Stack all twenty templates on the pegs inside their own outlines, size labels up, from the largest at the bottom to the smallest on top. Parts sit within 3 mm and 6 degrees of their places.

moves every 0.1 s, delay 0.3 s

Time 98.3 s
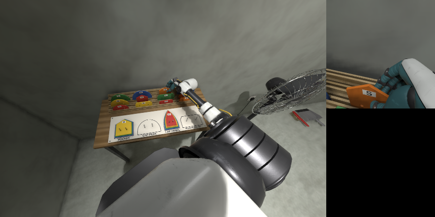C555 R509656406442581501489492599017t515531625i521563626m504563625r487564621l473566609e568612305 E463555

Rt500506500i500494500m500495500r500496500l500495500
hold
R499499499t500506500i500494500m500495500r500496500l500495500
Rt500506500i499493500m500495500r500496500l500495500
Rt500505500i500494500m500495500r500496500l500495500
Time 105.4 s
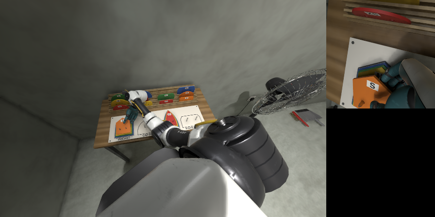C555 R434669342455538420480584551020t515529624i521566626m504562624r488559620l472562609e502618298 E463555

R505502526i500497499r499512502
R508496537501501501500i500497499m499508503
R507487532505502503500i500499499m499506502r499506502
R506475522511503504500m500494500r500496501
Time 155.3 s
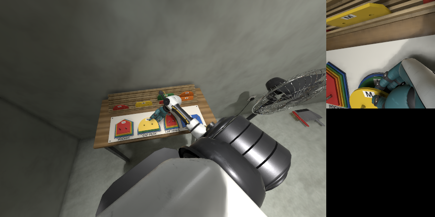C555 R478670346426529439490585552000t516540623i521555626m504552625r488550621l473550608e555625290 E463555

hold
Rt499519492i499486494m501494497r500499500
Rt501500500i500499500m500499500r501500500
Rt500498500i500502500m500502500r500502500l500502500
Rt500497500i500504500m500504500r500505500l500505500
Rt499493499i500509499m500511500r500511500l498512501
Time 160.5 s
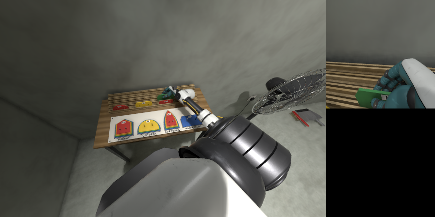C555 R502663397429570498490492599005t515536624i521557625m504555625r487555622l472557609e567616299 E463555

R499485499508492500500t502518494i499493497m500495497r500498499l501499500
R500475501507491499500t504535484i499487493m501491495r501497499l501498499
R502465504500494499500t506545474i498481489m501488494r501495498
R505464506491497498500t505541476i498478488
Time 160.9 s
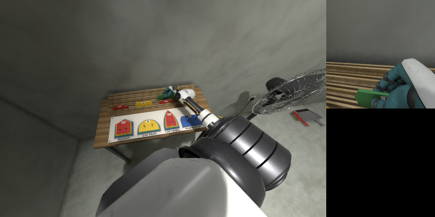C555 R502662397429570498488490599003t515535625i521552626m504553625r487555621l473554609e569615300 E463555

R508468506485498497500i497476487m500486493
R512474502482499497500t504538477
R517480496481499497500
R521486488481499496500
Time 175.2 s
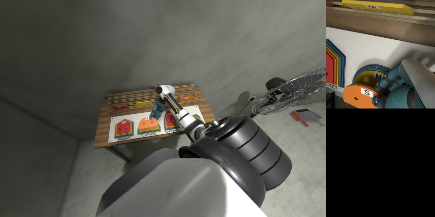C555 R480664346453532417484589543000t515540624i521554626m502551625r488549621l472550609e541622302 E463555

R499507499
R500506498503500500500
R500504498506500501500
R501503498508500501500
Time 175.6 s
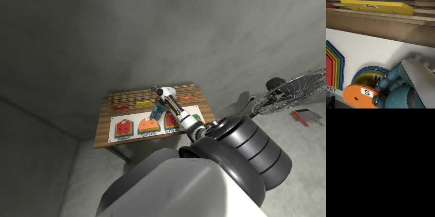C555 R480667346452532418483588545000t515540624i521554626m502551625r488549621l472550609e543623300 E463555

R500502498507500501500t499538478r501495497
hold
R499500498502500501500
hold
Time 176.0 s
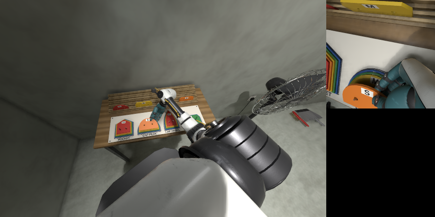C555 R480669346452539422482583553000t515540624i521554626m502551625r488549621l472550609e544624297 E463555

R500499498500500500500
hold
Rt498521491i498485493m501495497r500498499
Rt500499500i500499500m500499500r500499500
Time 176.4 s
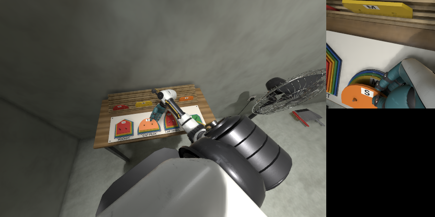C555 R480670346451540422481582554000t515540624i521554626m502551625r488549621l472550609e545625296 E463555

Rt500498500i501502500m500502500r500502500l500502500
Rt500496500i501504500m500504500r500505500l500505500
Rt499491500i501509499m499510500r500511500l500514501
R499499498t499490500i500509499m501511500r500509499l500512500
Rt500495500i500505499m501508500r500506500
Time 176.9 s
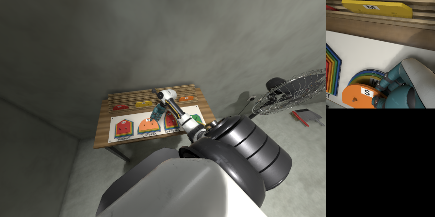C555 R480670346451540422481582554001t516538624i521556626m502552625r487550622l472550609e545625296 E463555

Ri500501500m501507501r500509501l500505499
R499499508501500500500i500499500m501507502r500511502
R499498524502501500500i500499500m501507502r500512502
R497494534506501500500i500499500m501507503r500509502
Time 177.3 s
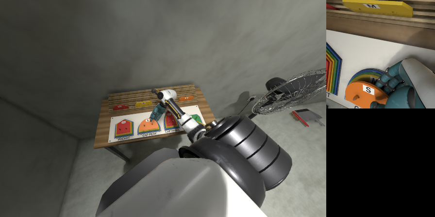C555 R480669346451540422481582554018t515529624i521565625m503559623r488556620l473563609e545625297 E463555

R494488532513502500500m500500501r499503501
R492483524519503501500m500498500r500497500
R490479518521503501500m500497499r500495499
R489478516520503501500m500498499
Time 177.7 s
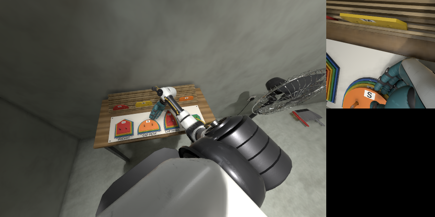C555 R479668355451544425482579559020t515530624i521564625m504567626r488569622l472566609e541622302 E463555

R486477517520503501500
R485479518520503501500
R483480518520502501500
R483483518520502501500
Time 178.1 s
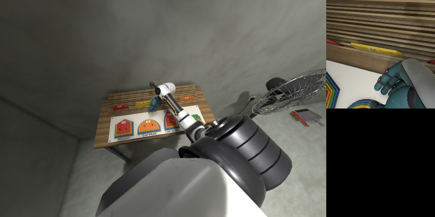C555 R475662364447562442484559579019t515530624i521563625m504564625r488564621l472566609e541624299 E463555

R483486517520502501500
R484490515521502501500
R485494513521502501500
R486499511520502501500
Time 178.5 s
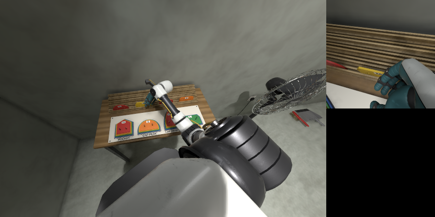C555 R469655373445575463486535593018t515530624i521563625m504564625r488564621l472566609e535626296 E463555

R487503509520502502500
R489510506517502502500
R490519503512501501500
R492524500507501500500
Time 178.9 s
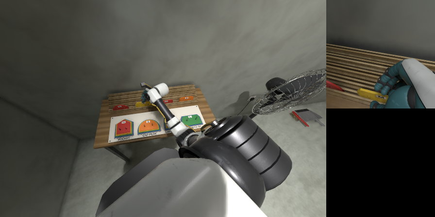C555 R463654379443581487488508599018t515530624i521563625m504564625r488564621l472566609e529628289 E463555

R495524499
R496519498
R497514499
R498509499
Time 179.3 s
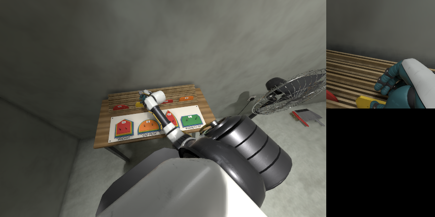C555 R459662381442582500489492599018t515530624i521563625m504564625r488564621l472566609e526629285 E463555

hold
hold
hold
Rt500503500i500495500m500495500r500496500l500495500
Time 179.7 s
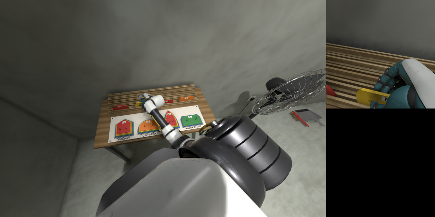C555 R458668381442582500489492599018t515530624i521563625m504564625r488564621l472566609e525629285 E463555

hold
Ri500495500m500495500r500496500l500495500
Rt499503501i500495500m500495500r500496500l500495500
Ri500495500m500495500r500496500l500495500
R499499499501500500500t500503500i500495500m500495500r500496500l500495500
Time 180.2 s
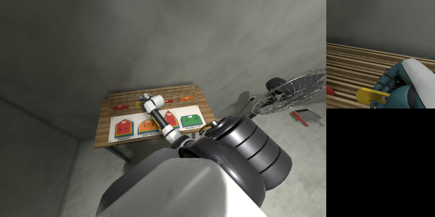C555 R458668381442582500489492599012t516532624i521559625m504559625r488561621l472562609e525629285 E463555

Rt500506500i500494500m500495500r500496500l500495500
Rt500506500m500496500r500496500
R500493499502497500500t501508498i499496498m500498499r500492500l500495500
R500485499506491500500t503524489i498488494m500494496l501498499
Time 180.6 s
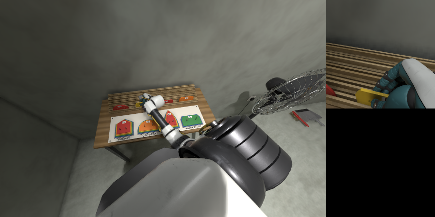C555 R458668381442582501489492599004t515535625i521554626m504554625r488556621l472556609e525629285 E463555

R502474499506489500500t505538478i498481489m501490493r501495498l501497499
R505467498498493499500t506541475i498477487m501489493r501493497l501498499
R511467497490498498500i499475487m501488494l500499500
R519472495484500497500t504538478i498473486r501495498
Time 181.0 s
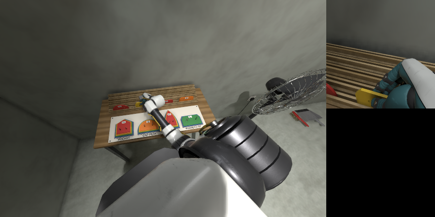C555 R458665381442582500484488598001t515537625i521552626m504553625r487552623l472552609e526629285 E463555

R528479493481500497500m500488494r501495498
R535483490480499497500i498472485l500499500
R542486488480499497500
R548489485479500496500
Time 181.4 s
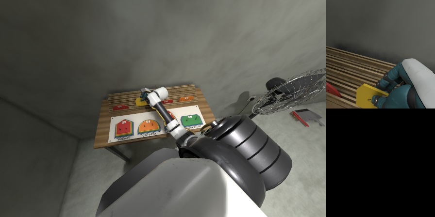C555 R464653380445582486478502598000t517540623i521554626m504552625r488549621l473551609e535627293 E463555

R552492484480500496500
R554495484480499497500
R555497484481499497500t502537478l500499500
R555498485481500497500
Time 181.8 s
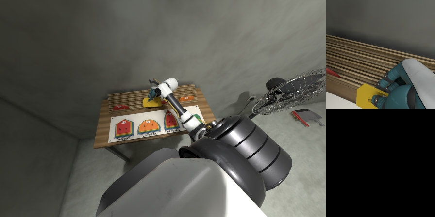C555 R481648374448578464479529593000t517540623i521554626m501551624r488548621l473550609e555620300 E463555

R555500485482500497500
R556502486482500497500
R556504486482500497500
R556506487481500497500
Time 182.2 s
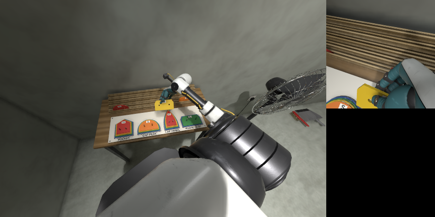C555 R503648367452568445480553583000t517540623i521554626m502551625r488548621l473549609e580603306 E463555

R554508488481500497500
R552510488481500496500t501537478m503489493
R547514489481500496500
R539516491482499497500
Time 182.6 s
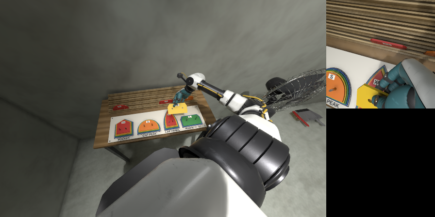C555 R525650361454554429482573567000t517540623i521554626m502551625r488548621l473549609e591586309 E463555

R528519492484499498500
R519520494487499498500
R510520495491499498500t500537479i498471485m504488494
R504518496
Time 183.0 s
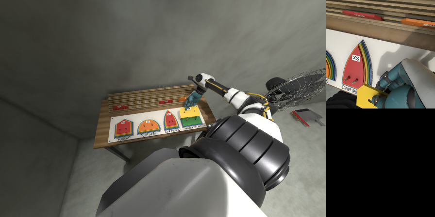C555 R543655357456536418485588546000t516540623i521554626m501551624r488548621l473549609e586592310 E463555

R500512497
R499505498500500499500
hold
hold
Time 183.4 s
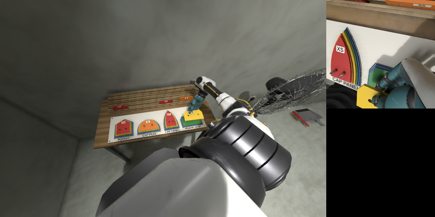C555 R548663355457527414486592536000t516540623i521554626m501550625r488548621l473549609e579599311 E463555

Rt499537478m504488492
hold
hold
R499498500
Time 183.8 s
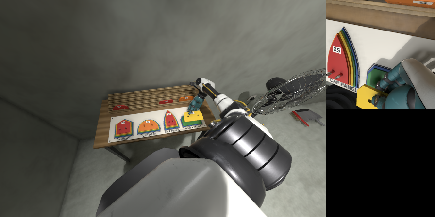C555 R548664355457528414487592536000t516540624i521554626m502550625r488548621l473549609e578600311 E463555

hold
hold
hold
R499499498503499501500
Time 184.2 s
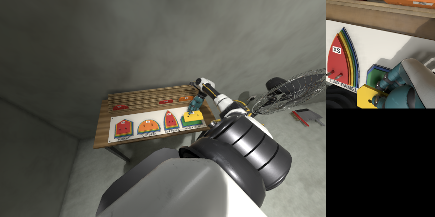C555 R548664355457528414487592536000t516539623i521554626m502550624r488548621l473549609e578600311 E463555

R498500498507498503500t498537478
R499500498509498504500
R499501497509498503500
R499503498506499502500
R499505498
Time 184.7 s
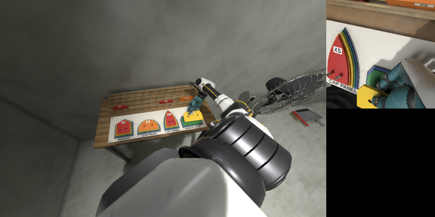C555 R547664355458531415484590541000t516539623i521554626m502550624r488548621l473549609e581598309 E463555

R499506499
R499506499
R499505499503500500500
R500504499506500501500t497537479i498471484m504487492
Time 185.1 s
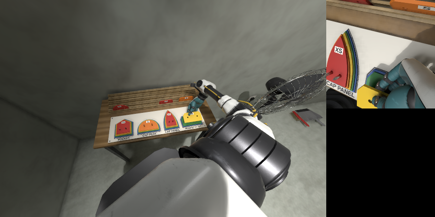C555 R547667355458536417481586547000t516539623i521554626m502550624r488548621l473549609e582598308 E463555

R500503498508500501500
R500503498507500501500
hold
R499501498502500500500
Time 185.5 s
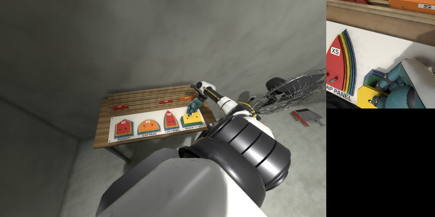C555 R548670355458540419480584551000t515539624i521554626m502550624r488548621l473549609e584598306 E463555

hold
hold
Rt496537478m503488493
Rt496520491i499484493m502494496r500499499
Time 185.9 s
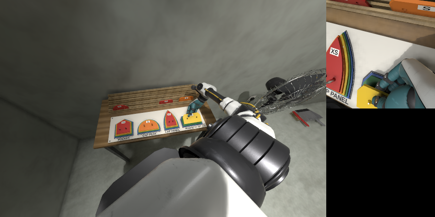C555 R547670355458544421480581555000t516539624i521554626m502550624r488548621l473549609e586597306 E463555

Rt501500500i500499500m499500500r500501500
Rt500498500i500502500m499502500r500502500l500502500
Rt500496500i500504500m499504500r500504500l499505500
Rt499491500i500512500m499512500r500510500l499514500
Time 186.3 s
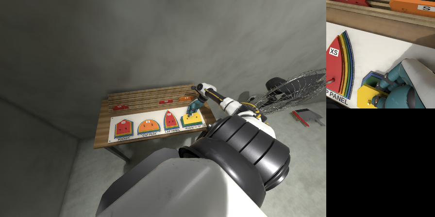C555 R547671355458544421480581556000t516539624i520555626m503551624r488548621l473549609e586597305 E463555

R499498499t498490500i500511499m501511500r500513501
Rt499495501i501506499m501508501r499511501
Ri501499499m501506502r500507501l500505501
R498499509t500502500m501505502r499509501
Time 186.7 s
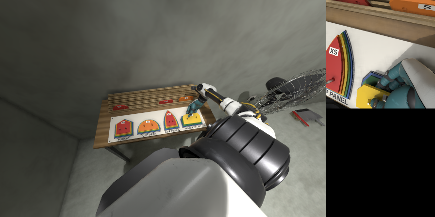C555 R547671355458544421480581556012t516533624i520562626m502557624r488554621l472557609e586597305 E463555

R496499526m501505502r500510501
R493497536504501500500m502505501r499510502l500502500
R492494535511501500500m501501500r500506501l500501500
R497490528518501499500m500498499r500499500
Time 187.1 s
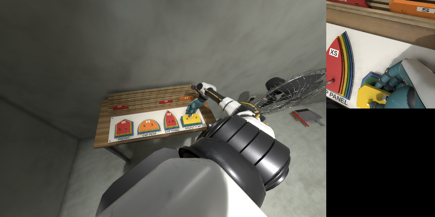C555 R547670357458544421480580556018t515530624i521564625m503563625r488559620l472565610e585598307 E463555

R501487522520501499500r500496500
R504484518521502499500
R505482519521502500500r500498500
R505480521520502500500
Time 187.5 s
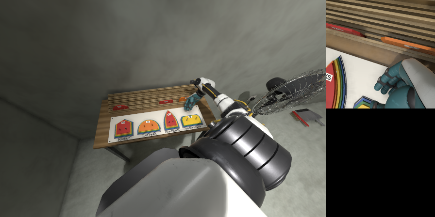C555 R546669370457557430481570569018t515531624i521564625m504565625r488567622l472566610e579599310 E463555

R505480524520502499500
R504482525520502499500
R503486526520501499500
R502489524520501499500
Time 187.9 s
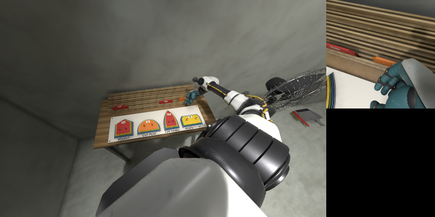C555 R548663380456575450483548586018t515531624i521564625m504564625r488564622l472566610e589590308 E463555

R501492521520502498500
R501496516520502499500
R500499511520502500500
R500504506518501500500
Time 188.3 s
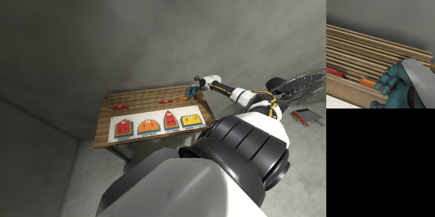C555 R549658392457587476486520597018t515531624i521564625m504564625r488564622l472566610e595582307 E463555

R497511501515501501500
R496517499510501501500
R495520499
R495517499
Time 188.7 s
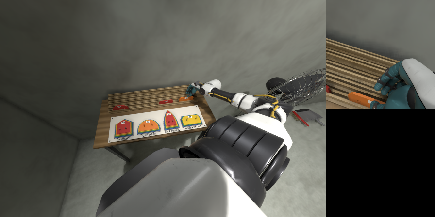C555 R550660397457590499487495599018t515531624i521564625m504564625r488564622l472566610e596585303 E463555

R496514499
R497509498
hold
hold
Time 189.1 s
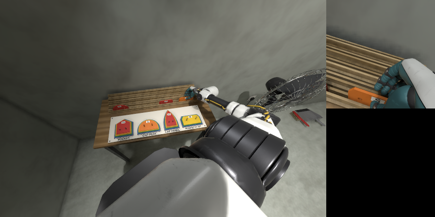C555 R548667397456590503488491599018t515531624i521564625m504564625r488564622l472566610e593594300 E463555

hold
Rt500504500i500495500m500495500r500495500l500494500
hold
Ri500495500m500495500r500495500l500494500
Rt500503500i500495500m500495500r500495500l501493500
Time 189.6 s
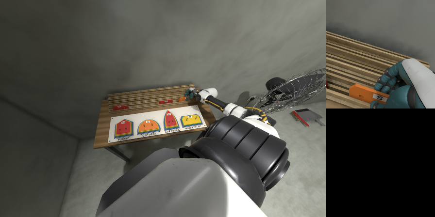C555 R548669397456590503488491599018t515531624i521564625m504564625r488564622l472566610e591597299 E463555

Rt500503500i500495500m500495500r500495500l500494500
Rt500503500i500495500m500495500r500495500l500494499
Rt500504500i500494500m500495500r500495500
Rt500507498i499496498m500498499r500494500
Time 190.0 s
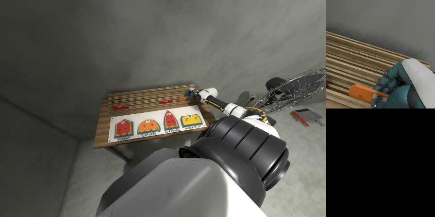C555 R548669397456590503488491599008t515535624i521558626m504558625r488558622l472559610e591597299 E463555

Rt502523490i499488494m500495497r501496498l501499500
Rt505537479i498482489m501491494r501493497l501498500
R499497499501499500500t506540476i498480489m501490494r501492496
R499488499504493500500i498479489m501489494r501493497l501497499
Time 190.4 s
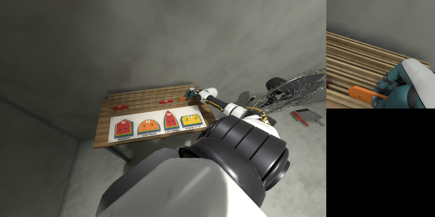C555 R548669397456590503487491599002t515536625i521552626m504553625r487553623l472554609e591596299 E463555

R499479499505488499500t505538478i497478489r501492496l501496499
R498474500499490498500
R496476500491495497500i498476487m501489494r501494497
R496483499484498496500
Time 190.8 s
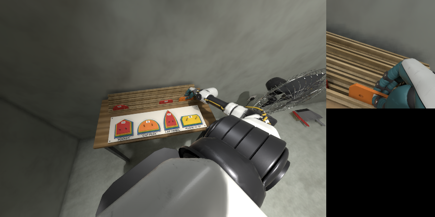C555 R548667397456590503481488597000t516540623i521553625m504553625r487552622l472553609e593592301 E463555

R497490496481498496500
R498494491479499496500
R500495485479499496500
R502494479479499495500
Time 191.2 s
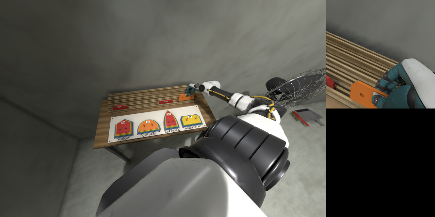C555 R548660396460591487474502596000t517540623i521554626m504552624r487550621l473550609e593586307 E463555

R503493474479499496500
R504493471479500496500t502536479i497474486r501497499l500499500
R504494469480500496500
R504495468480500496500
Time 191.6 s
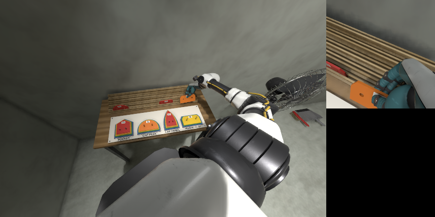C555 R548658389466585461473531591000t517540623i522554626m504552624r487550621l473550609e590587310 E463555

R503497469479500496500
R503499471479500496500
R501500472479500497500
R501502473479501497500
